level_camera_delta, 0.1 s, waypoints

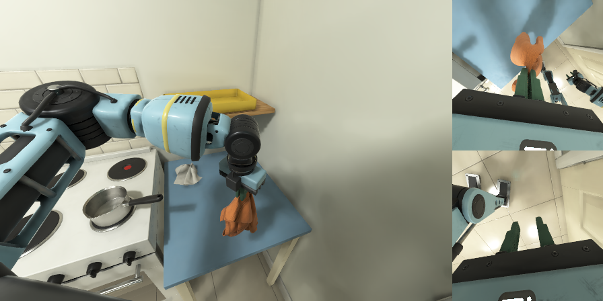R 288 910 -82, 0 100 -1, 98 0 20, 32. L 44 357 292, 5 99 11, 78 3 -62, 4. Base. Head 9 34. Camera 1460, 0 56 83, 100 0 0

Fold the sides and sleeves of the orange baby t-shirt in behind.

R501500501500499500500 L503499484499498499498 B500500500 E501500
